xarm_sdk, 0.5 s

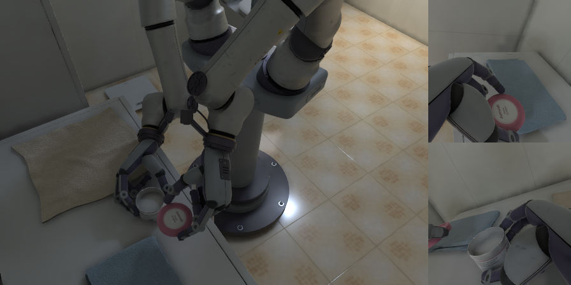R 599 189 821, 31 83 -47, 95 -29 12, 57, tips 17 12 137, 26 88 138, 6 85 138, -11 27 71. L 600 292 890, 66 -31 -69, -34 -94 10, 37, tips 17 -8 137, 26 -90 138, 5 -32 82, -11 -29 72. Camera 788 551 1473, -49 -44 -76, -67 74 0
right.set_servo_cartesian([599.2, 188.6, 820.8, 165.5, -61.2, 86.0])
right.set_gripper_position(462)
right.move_thumb(16.8, 12.2, 136.7)
right.move_index(25.8, 87.6, 137.5)
right.move_middle(5.5, 84.6, 137.6)
right.move_ring(-11.0, 27.4, 70.9)
left.set_servo_cartesian([600.4, 291.8, 890.4, 172.0, -45.9, -14.1])
left.set_gripper_position(296)
left.move_thumb(16.8, -7.8, 136.8)
left.move_index(26.0, -90.2, 138.3)
left.move_middle(5.5, -31.9, 81.7)
left.move_ring(-11.1, -28.7, 72.1)

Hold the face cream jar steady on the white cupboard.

right.set_servo_cartesian([599.2, 188.6, 820.9, 165.4, -61.2, 86.0])
right.set_gripper_position(341)
right.move_thumb(16.9, 20.7, 136.1)
right.move_index(25.8, 83.1, 137.1)
right.move_middle(5.5, 80.2, 136.2)
right.move_ring(-10.9, 27.6, 71.3)
left.set_servo_cartesian([598.4, 234.1, 878.3, 168.5, -46.5, -14.9])
left.set_gripper_position(179)
left.move_thumb(17.0, -14.2, 136.8)
left.move_index(25.2, -84.0, 138.0)
left.move_middle(5.5, -31.9, 81.9)
left.move_ring(-10.9, -28.2, 72.5)
